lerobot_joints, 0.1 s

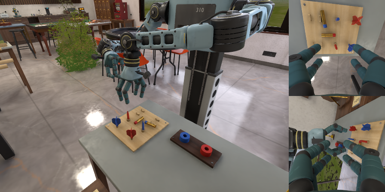R joints 3 44 -7 111 -75 59 -79, 468 -144 214, 31 90 -31, 19 -38 -91, 26, tips 19 -21 131, 19 21 131, -19 21 131, -19 -21 131. L joints 86 8 -97 80 79 -83 -102, 489 -26 146, 13 5 -99, 99 5 13, 65, tips 19 41 131, 19 -41 131, -19 -41 131, -19 41 131. Torso joints 745. Base. Camera 828 403 487, -59 -61 -53, -71 70 -2
{"right_j1.pos": 2.7, "right_j2.pos": 44.2, "right_j3.pos": -7.0, "right_j4.pos": 111.3, "right_j5.pos": -75.2, "right_j6.pos": 59.1, "right_j7.pos": -79.4, "right_grip.pos": 23, "right_thumb_x.pos": 18.6, "right_thumb_y.pos": -21.2, "right_thumb_z.pos": 131.1, "right_index_x.pos": 18.6, "right_index_y.pos": 21.0, "right_index_z.pos": 130.8, "right_middle_x.pos": -18.6, "right_middle_y.pos": 21.0, "right_middle_z.pos": 130.8, "right_ring_x.pos": -18.6, "right_ring_y.pos": -21.0, "right_ring_z.pos": 130.8, "left_j1.pos": 85.6, "left_j2.pos": 7.5, "left_j3.pos": -96.8, "left_j4.pos": 80.5, "left_j5.pos": 78.7, "left_j6.pos": -82.6, "left_j7.pos": -102.2, "left_grip.pos": 58, "left_thumb_x.pos": 18.6, "left_thumb_y.pos": 40.6, "left_thumb_z.pos": 130.7, "left_index_x.pos": 18.6, "left_index_y.pos": -40.9, "left_index_z.pos": 130.8, "left_middle_x.pos": -18.6, "left_middle_y.pos": -40.9, "left_middle_z.pos": 130.8, "left_ring_x.pos": -18.6, "left_ring_y.pos": 40.8, "left_ring_z.pos": 130.8, "t1.pos": 745.3, "forward.pos": 0.0, "left.pos": 0.0, "turn_left.pos": 0.0}

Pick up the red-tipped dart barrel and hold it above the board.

{"right_j1.pos": 4.2, "right_j2.pos": 44.3, "right_j3.pos": -11.0, "right_j4.pos": 108.9, "right_j5.pos": -75.8, "right_j6.pos": 59.4, "right_j7.pos": -70.8, "right_grip.pos": 23, "right_thumb_x.pos": 18.6, "right_thumb_y.pos": -20.9, "right_thumb_z.pos": 130.5, "right_index_x.pos": 18.6, "right_index_y.pos": 21.1, "right_index_z.pos": 130.7, "right_middle_x.pos": -18.6, "right_middle_y.pos": 21.1, "right_middle_z.pos": 130.7, "right_ring_x.pos": -18.6, "right_ring_y.pos": -21.1, "right_ring_z.pos": 130.7, "left_j1.pos": 82.3, "left_j2.pos": 1.8, "left_j3.pos": -101.0, "left_j4.pos": 71.5, "left_j5.pos": 81.5, "left_j6.pos": -90.6, "left_j7.pos": -105.7, "left_grip.pos": 59, "left_thumb_x.pos": 18.6, "left_thumb_y.pos": 40.7, "left_thumb_z.pos": 130.7, "left_index_x.pos": 18.6, "left_index_y.pos": -41.3, "left_index_z.pos": 130.9, "left_middle_x.pos": -18.6, "left_middle_y.pos": -41.3, "left_middle_z.pos": 130.9, "left_ring_x.pos": -18.6, "left_ring_y.pos": 41.3, "left_ring_z.pos": 130.9, "t1.pos": 745.2, "forward.pos": 0.0, "left.pos": 0.1, "turn_left.pos": 0.0}
